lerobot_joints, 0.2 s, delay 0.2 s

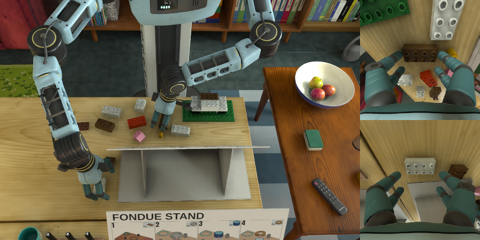R joints 79 47 -93 58 101 -70 -155, 584 -341 50, 6 20 -98, -96 28 0, 73, tips 18 -44 132, 19 45 131, -19 44 131, -19 -44 131. L joints 76 2 -101 86 -98 67 61, 363 -119 25, -8 -19 -98, 91 -41 0, 66, tips 19 41 131, 19 -41 131, -19 -41 131, -19 40 131. Torso joints 656. Base. Camera 1024 -238 1001, -54 16 -83, 23 97 4
{"right_j1.pos": 78.6, "right_j2.pos": 46.7, "right_j3.pos": -93.3, "right_j4.pos": 58.1, "right_j5.pos": 100.7, "right_j6.pos": -70.5, "right_j7.pos": -155.1, "right_grip.pos": 65, "right_thumb_x.pos": 18.2, "right_thumb_y.pos": -44.4, "right_thumb_z.pos": 131.5, "right_index_x.pos": 18.6, "right_index_y.pos": 44.6, "right_index_z.pos": 131.2, "right_middle_x.pos": -18.6, "right_middle_y.pos": 43.6, "right_middle_z.pos": 131.4, "right_ring_x.pos": -18.6, "right_ring_y.pos": -43.8, "right_ring_z.pos": 131.0, "left_j1.pos": 75.8, "left_j2.pos": 2.1, "left_j3.pos": -100.8, "left_j4.pos": 86.2, "left_j5.pos": -97.9, "left_j6.pos": 67.4, "left_j7.pos": 61.1, "left_grip.pos": 59, "left_thumb_x.pos": 18.9, "left_thumb_y.pos": 41.3, "left_thumb_z.pos": 131.2, "left_index_x.pos": 18.6, "left_index_y.pos": -41.1, "left_index_z.pos": 131.0, "left_middle_x.pos": -18.6, "left_middle_y.pos": -41.3, "left_middle_z.pos": 131.3, "left_ring_x.pos": -18.6, "left_ring_y.pos": 40.4, "left_ring_z.pos": 130.9, "t1.pos": 655.7, "forward.pos": 0.0, "left.pos": 0.0, "turn_left.pos": 0.0}

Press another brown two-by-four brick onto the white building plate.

{"right_j1.pos": 78.6, "right_j2.pos": 46.7, "right_j3.pos": -93.3, "right_j4.pos": 58.1, "right_j5.pos": 100.7, "right_j6.pos": -70.5, "right_j7.pos": -155.1, "right_grip.pos": 65, "right_thumb_x.pos": 18.2, "right_thumb_y.pos": -44.2, "right_thumb_z.pos": 131.5, "right_index_x.pos": 18.6, "right_index_y.pos": 44.6, "right_index_z.pos": 131.2, "right_middle_x.pos": -18.6, "right_middle_y.pos": 43.5, "right_middle_z.pos": 131.4, "right_ring_x.pos": -18.6, "right_ring_y.pos": -43.6, "right_ring_z.pos": 131.2, "left_j1.pos": 75.8, "left_j2.pos": 2.0, "left_j3.pos": -100.9, "left_j4.pos": 86.3, "left_j5.pos": -98.1, "left_j6.pos": 67.4, "left_j7.pos": 61.4, "left_grip.pos": 42, "left_thumb_x.pos": 18.4, "left_thumb_y.pos": 37.7, "left_thumb_z.pos": 131.2, "left_index_x.pos": 18.6, "left_index_y.pos": -35.8, "left_index_z.pos": 131.0, "left_middle_x.pos": -18.6, "left_middle_y.pos": -34.8, "left_middle_z.pos": 131.3, "left_ring_x.pos": -18.6, "left_ring_y.pos": 33.6, "left_ring_z.pos": 130.9, "t1.pos": 655.7, "forward.pos": 0.0, "left.pos": 0.0, "turn_left.pos": 0.0}
